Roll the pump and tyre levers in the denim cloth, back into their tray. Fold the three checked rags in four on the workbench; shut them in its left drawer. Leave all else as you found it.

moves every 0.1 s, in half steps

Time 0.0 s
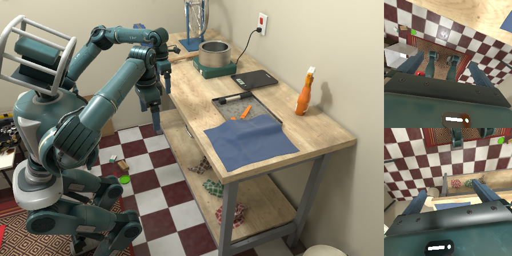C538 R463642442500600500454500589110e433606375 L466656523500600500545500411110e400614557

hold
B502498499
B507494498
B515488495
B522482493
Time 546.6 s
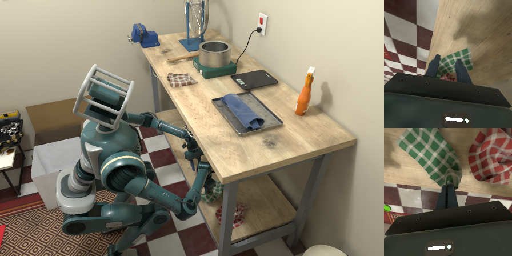C538 R517828523509599511565502424003e489766446 L504827566518593468587500550037e424764610

R509494497509470497500
R509494497507470499500
R510496496506468497500
R509496495506468497500
R506496494507468499500
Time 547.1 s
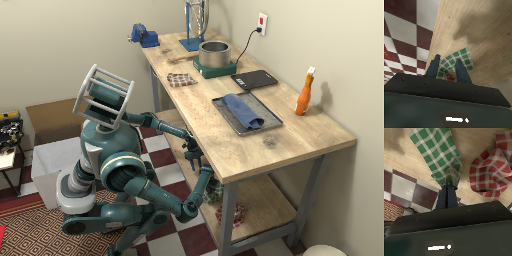C538 R519827522507598520586504449003e490764441 L504827566518593468587500550037e424764610

R507496496509470497500
R507496496509470497500
R509496495507468499500
R509496495506468497500
R507496496507468496500
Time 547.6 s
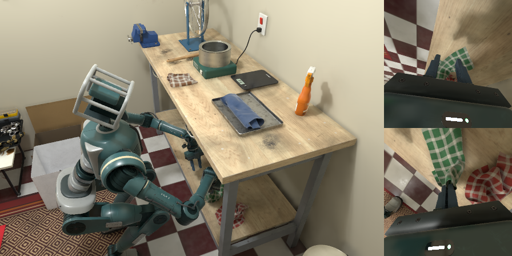C538 R521826520502596528597504478003e491762437 L504827566518593468587500550037e424764610

R506496494509468497500
R507494493507470499500
R507494496506470497500
R507496496506468497500
R507496493507468499500
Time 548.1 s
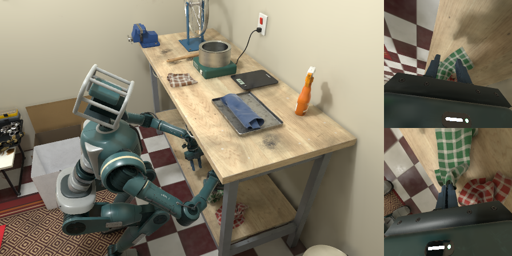C538 R523824519495594534600503508003e491760435 L504828566518593468587500550037e424764610

R507496493507472499500
R504496496506474497500
R503498497503482497500
R503498497501490499500
R501498499501494499500
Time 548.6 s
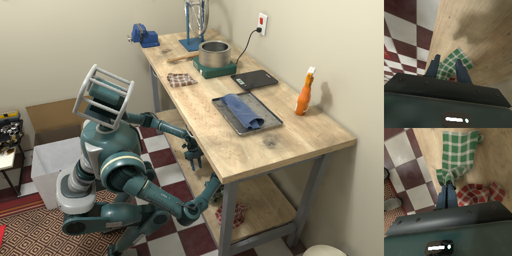C538 R524824518490593536597500525003e492759434 L504828566518593468587500550037e424764610

hold
hold
hold
R501500501 L500502494499500499500
R506498500501502501500 L503506486499502499500
R511494500 L505510476497506500500
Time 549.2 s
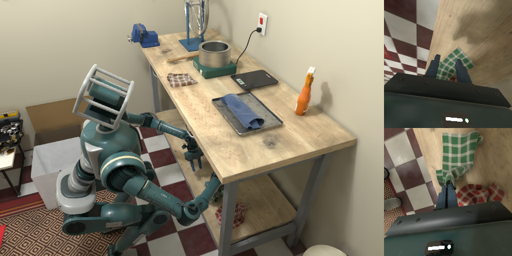C538 R525824518490593536597500526003e492759434 L504828565519593467587500550037e424764609

R516492499503504500500 L506512466496510498500
R520490500504504502500 L508516456494512497500
R521490499504504502500 L509518455494512497500
R523490500504506502500 L511518454494512497500
R523490500504506502500 L509518452493512496500
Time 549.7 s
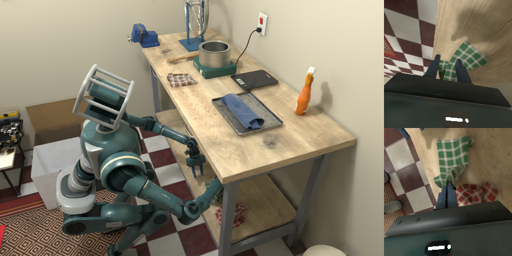C538 R530821518491591540598501521003e493758435 L506833553517590461592500540037e429767603

R520490500504504502500 L509518452493512496500
R518490499503504500500 L509520455494512497500
R513494499503504500500 L511518462497510497500
R508496500 L511518468497508497500
L511516471499506496500
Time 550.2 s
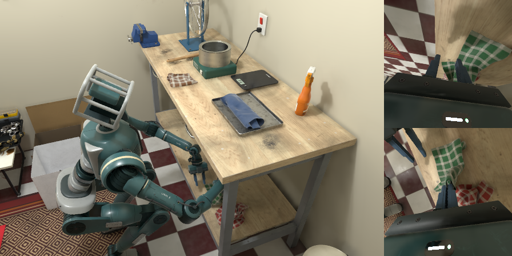C538 R535819518491590543598501518003e493758436 L509838542515588455595499530037e434770594

L509516472499506496500
L510518473499506496500
L509518475500504497500
L510518473500504497500
L512518475499506496500
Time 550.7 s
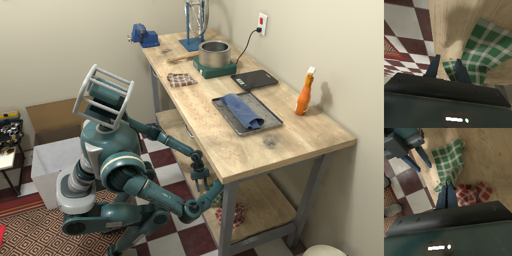C538 R535819518492590543598501518003e493758436 L512843534516587453597496525037e437772587

L509516478499506496500
L508514479500504497500
L507510485500502497500
L504506493
L502502496
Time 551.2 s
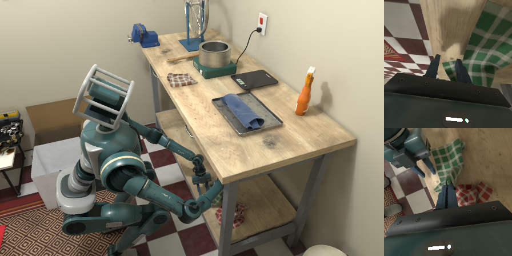C538 R535819518492590543598501518003e493758436 L514846529516586452597494522037e439772581

hold
hold
hold
hold
Le507492504
Le512482513
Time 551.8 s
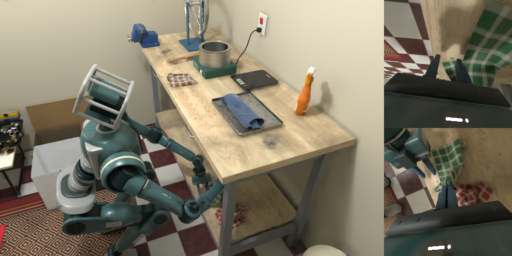C538 R535819518492590543598501518003e493757436 L514846529516586452597494522037e440772581

Le515480513
Le514480512
L500500497
L502500496499496501500
L504498490497488500500
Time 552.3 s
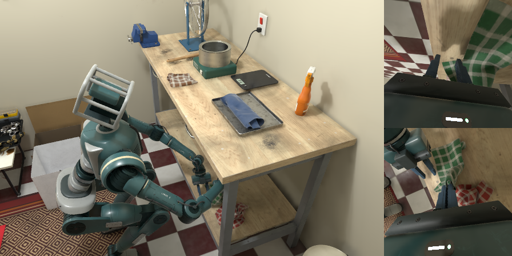C538 R535819518492590543598501518003e493758436 L514846529517586452597494524037e442768584

L506498483496482498500
L508498479496476498500
L509498478496472498500
L510500476496472498500
L510500476496474498500
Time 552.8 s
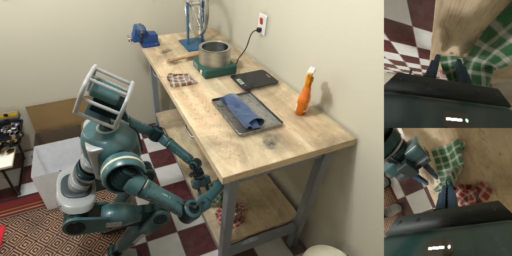C538 R535819518492590543598501518003e493758436 L517846523529584454589494545037e441769583

L509500475497478497500
L509502478497482497500
L509502478499484499500
L510502479499484499500
L509502480499484499500
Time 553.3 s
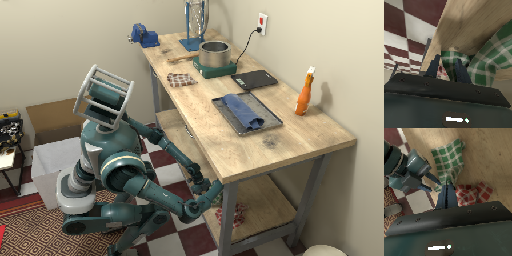C538 R535819518492590543598501518003e493758436 L519846517538583458580494560037e441771579

L509502483499486499500
L506502489499490499500
L503500492499494499500
L502500496
hold
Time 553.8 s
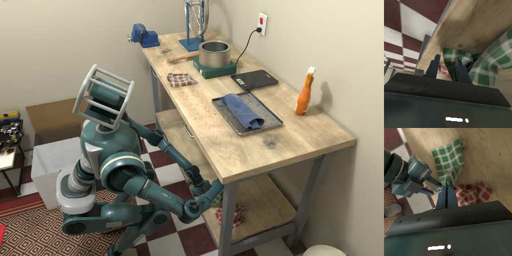C538 R535819518492590543598501518003e493758436 L521846514542582460574494567037e441772577

hold
L500502500
L500506500
L500510500500498500500e506496497
L500512500e509494497
L500512500
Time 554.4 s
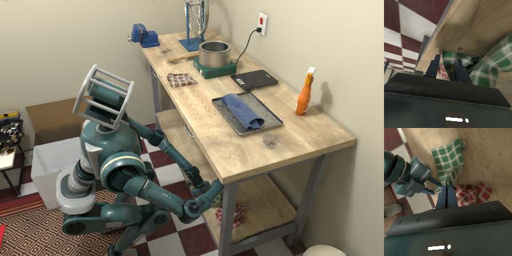C538 R535819518492590543598501518003e493758436 L521848514543582461574494567037e442771576

L500512500
L499510499
L500506500e504494496
Le507492499
hold
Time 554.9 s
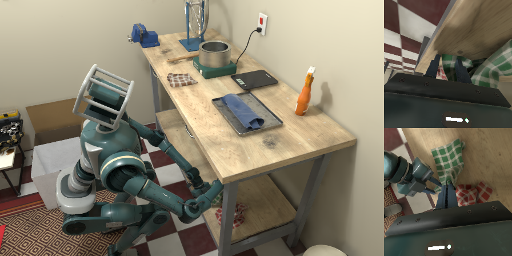C538 R535819518492590543598501518003e493757436 L521850514542582461574494567037e443771575

hold
L500500500
hold
L500502500
L500504500
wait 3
L500504500
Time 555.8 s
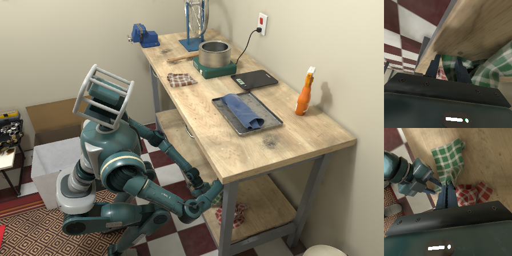C538 R535819518492590543598501518003e493758436 L521851514543582461574494567037e443771574

L500506500
hold
hold
hold
L500504500501500501495
hold
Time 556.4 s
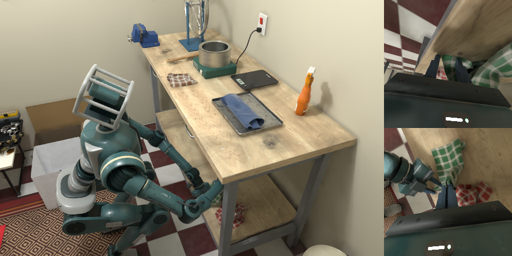C538 R535819518492590543598501518003e493758436 L521851514542582461574494567037e443771574

L501504501500498500495
hold
L501502501501500499495
hold
L500502500500500500495
